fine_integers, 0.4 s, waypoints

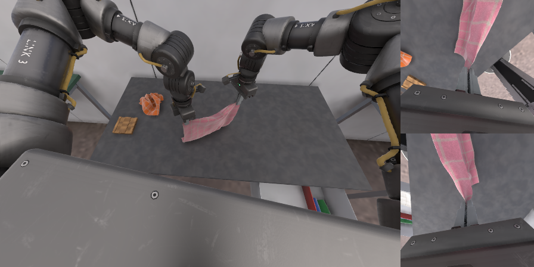R 590 -67 1049, 0 1 -100, 80 60 0, 2. L 428 143 1050, 0 0 -100, -80 -61 0, 2. Base. Head 12 60. Camera 115 14 1523, 49 10 -87, 21 -98 0
58972,-6734,104925,-13941,-28069,-89,235,42814,14266,104955,28131,-13950,24,235,0,0,0,2098,10479

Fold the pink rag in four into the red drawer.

55784,-9018,101857,-14059,-27989,-57,10,39778,11932,101906,28039,-13994,-15,0,-1,0,14,2102,10477
